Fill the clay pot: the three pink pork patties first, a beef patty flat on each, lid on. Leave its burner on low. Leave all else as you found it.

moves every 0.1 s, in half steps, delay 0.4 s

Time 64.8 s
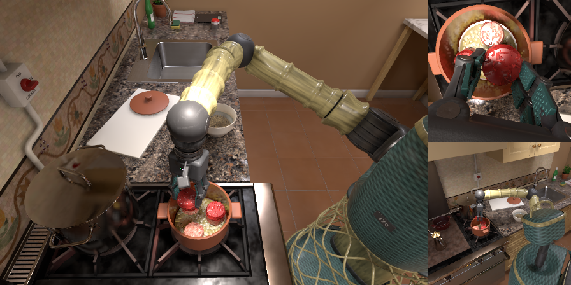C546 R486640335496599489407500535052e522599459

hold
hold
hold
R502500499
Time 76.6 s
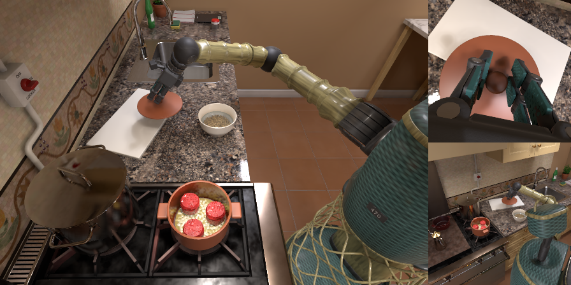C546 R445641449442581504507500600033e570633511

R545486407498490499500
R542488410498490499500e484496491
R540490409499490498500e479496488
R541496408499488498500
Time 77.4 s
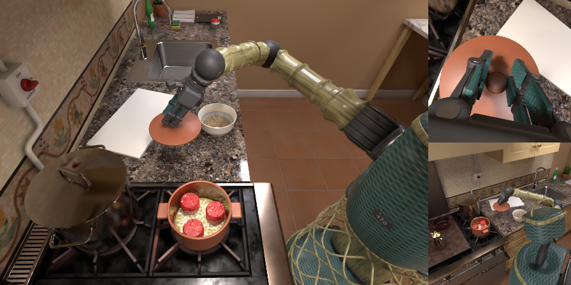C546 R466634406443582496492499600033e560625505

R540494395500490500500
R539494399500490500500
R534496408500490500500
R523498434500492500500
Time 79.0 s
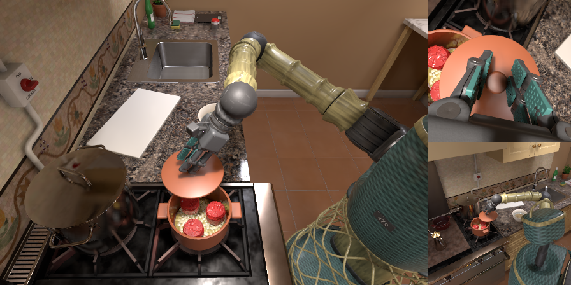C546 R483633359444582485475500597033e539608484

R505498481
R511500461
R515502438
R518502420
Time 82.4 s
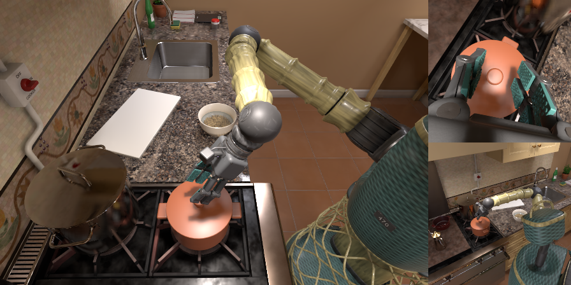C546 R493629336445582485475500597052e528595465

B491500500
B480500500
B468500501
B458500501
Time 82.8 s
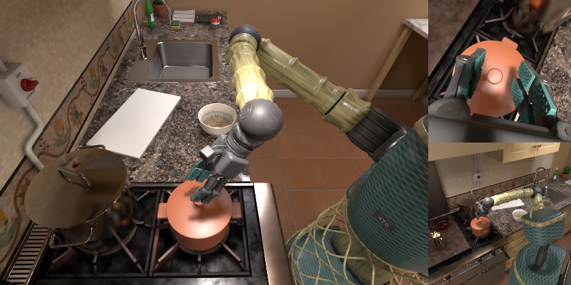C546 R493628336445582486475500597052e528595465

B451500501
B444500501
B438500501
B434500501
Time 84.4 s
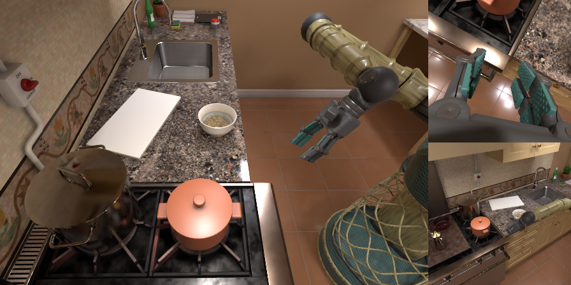C546 R568628370445582485474500597052e600595498

hold
hold
hold
hold
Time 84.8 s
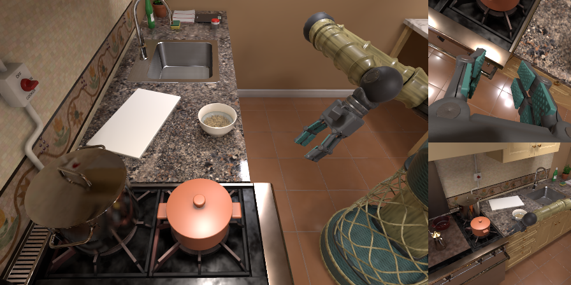C546 R570629370445582485474500597052e604595499

hold
hold
R500514492498500506500
R499532483497500512500
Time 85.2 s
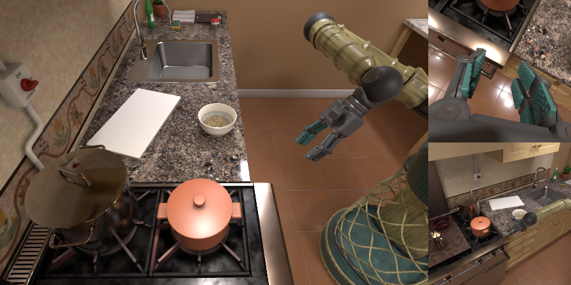C546 R570628370445582485474500597052e604595499

R497554472495500519500
R498570464493500525500
R497580460493500531500
R495586457493500533500e463538461
R496588455491498533500
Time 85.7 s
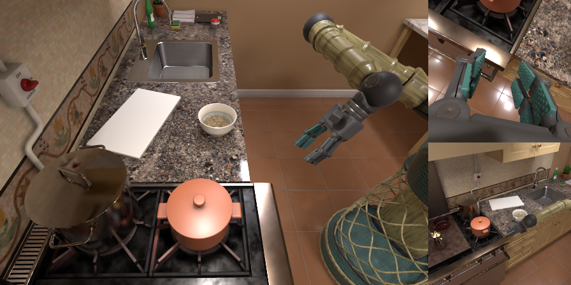C546 R570632368441579484474500597052e603595498

R496588455491498533500
R498588456490500535500
R498586456490500535500
R497586458490500535500
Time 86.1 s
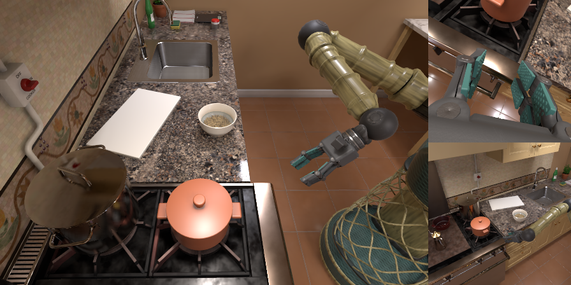C546 R569648360426564480474500597052e597601491

R497588458490500535500
R498588456492500535500
R495588457493500533500
R497584460491498531500
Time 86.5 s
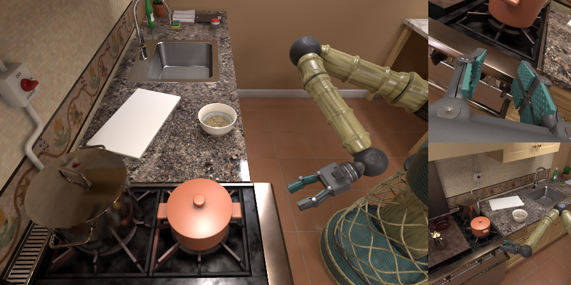C546 R568667351413543476474500597052e588611477

R498574464492498529500
R499554473496500522500
R501536482498500514500
R501516490498500506500
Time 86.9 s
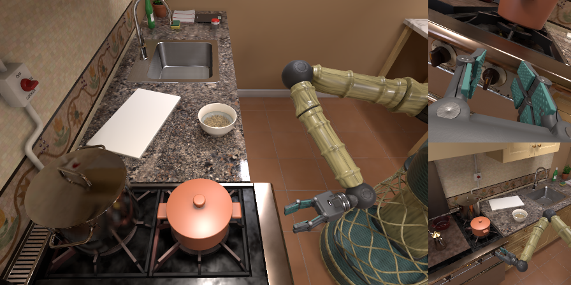C546 R567686341405518474474500597052e580626458

R501506498
hold
hold
R496502501500508500478
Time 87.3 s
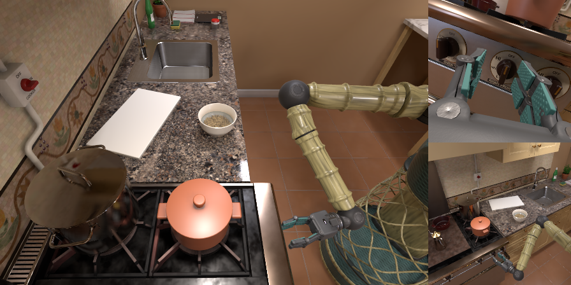C546 R567699335404501473473500596052e578637445

R491506504500516500500
R486512504500524500500
R484514506500528500500
R476512504500524500500
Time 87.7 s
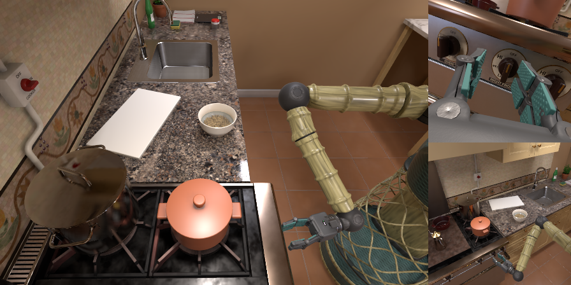C546 R566700335403500474474500597052e578638445

R470508502500516500500
R468502501500510500500
R473500501
R485500500
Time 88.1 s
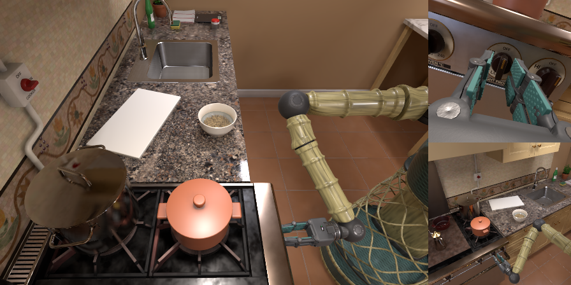C546 R563702336400500491491500600030e578643439

hold
hold
R501498498500500500470
hold
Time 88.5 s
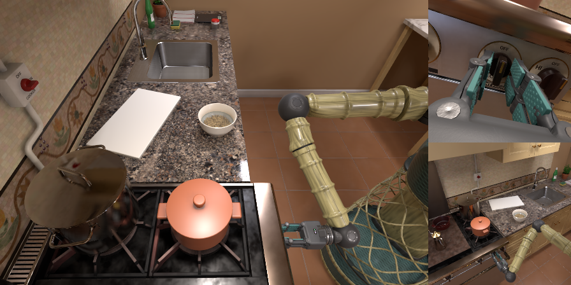C546 R557703336400500498498500600030e578645437

hold
R502500501
hold
hold
R502500501515498500500
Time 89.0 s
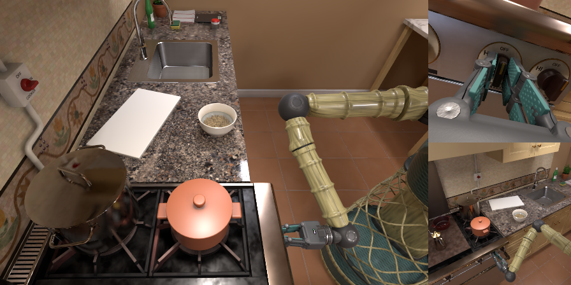C546 R557703336400500498498500600012e578645437

R502500501533498501500
R502500501556500501500
R502500501576500503500
R502500501593500503500
R502500501601500502500
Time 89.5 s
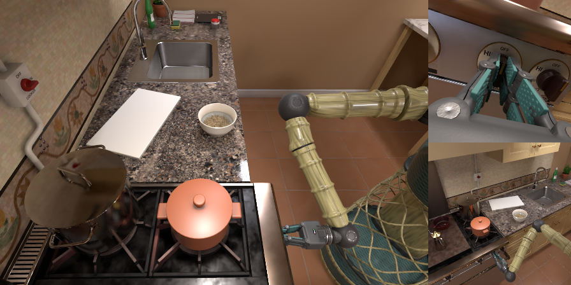C546 R557703336400500497497497600012e578644437

R502500501605500503500
R502500501605500503500
R502500501607500503500
R501498502607500503500
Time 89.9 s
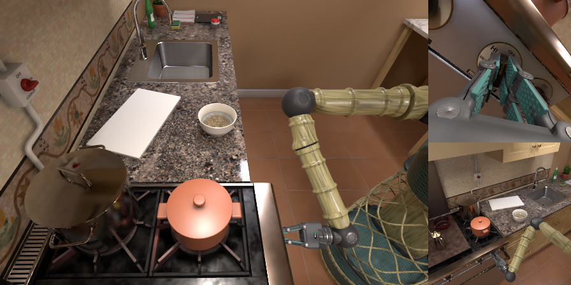C546 R557703336400500497498447585012e577632428

R501498502605500503500
R501498502607498503500
R501496502605498503500
R501496502605498503500
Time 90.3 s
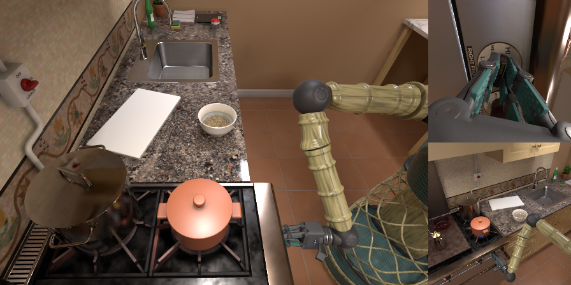C546 R557703336400500497499403523012e580614412

R501496502597498502500
R501496502584498503500
R501494502562498503500
R501494502541500501500
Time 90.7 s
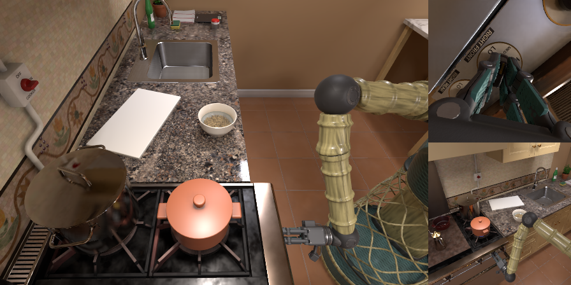C546 R556703336400501498501415447012e589599392

R501494502520500502500
hold
hold
R501494502508500502528
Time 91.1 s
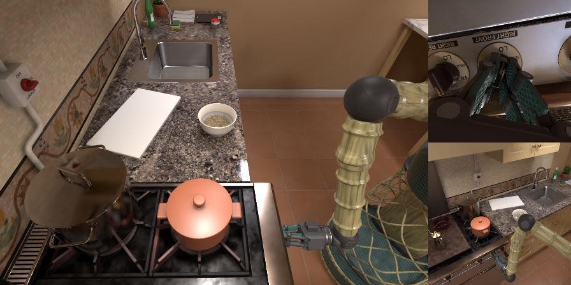C546 R556703336400501497502460408012e599590376

hold
hold
hold
R501502496
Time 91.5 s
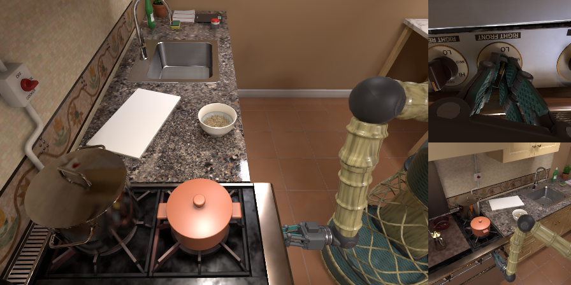C546 R556703336400501497502466406012e600589374

hold
hold
hold
R519496499
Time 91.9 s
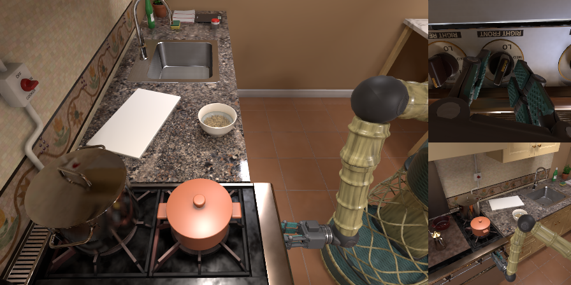C546 R557703336400500497503469405040e601588373

R541490501499500498540
R562474501497500495540
R568456502493498490540
R544436500486496482540
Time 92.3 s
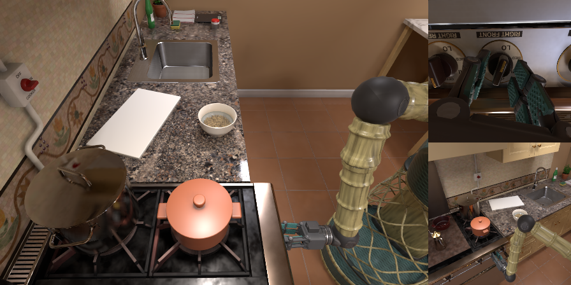C546 R557703336400500497503469405040e601588373

R513418499480496474530
R496410501478496469500
R494410500478496469500
R494410498480496469500
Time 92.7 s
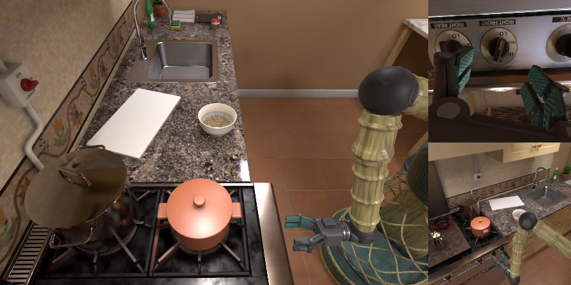C546 R570696336400506496502466406086e603582374

R496414499480496469500
R496432499484496477500
R496454499488496484500
R497476497
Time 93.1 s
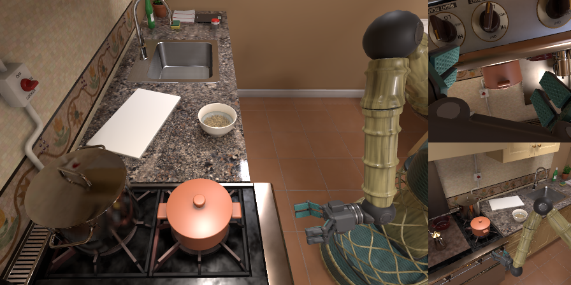C546 R569677336404527491495452413112e606561398

R499490498499498498500
hold
hold
hold
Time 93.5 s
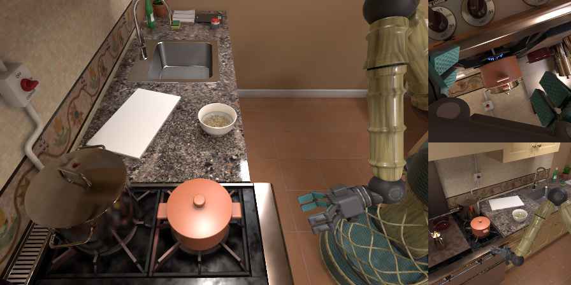C546 R569664336410540485489444418112e610549421

hold
R502500501
R499502502
hold
R500500500
hold
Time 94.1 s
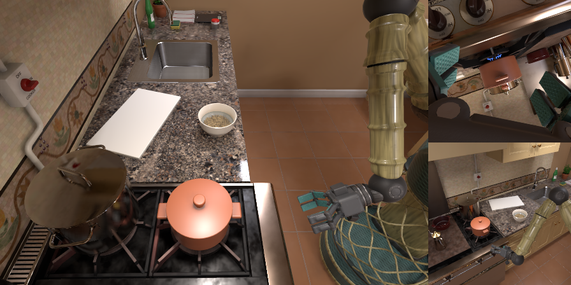C546 R569664336410541485489444418112e611548423

hold
hold
hold
hold
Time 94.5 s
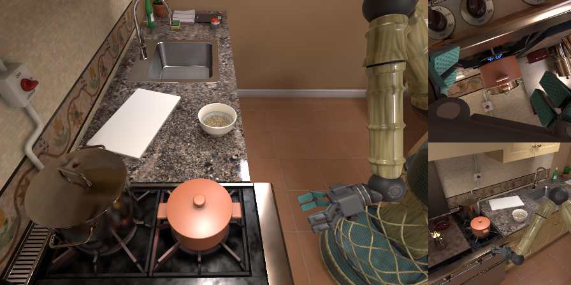C546 R568664336410541485489444418112e611548423

hold
hold
hold
hold
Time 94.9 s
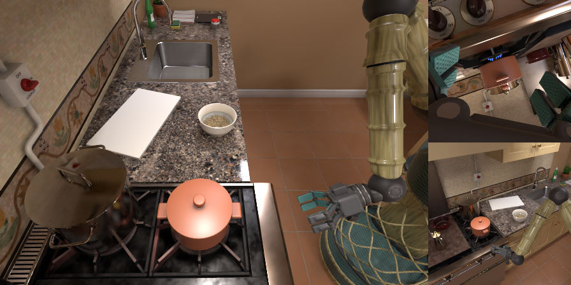C546 R568664336410541485489444418112e611548423

hold
hold
hold
hold
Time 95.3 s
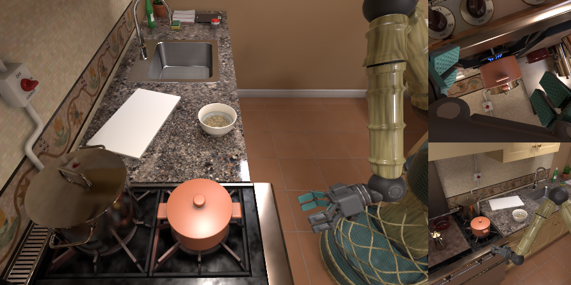C546 R568664336410541485489444418112e611548423

done
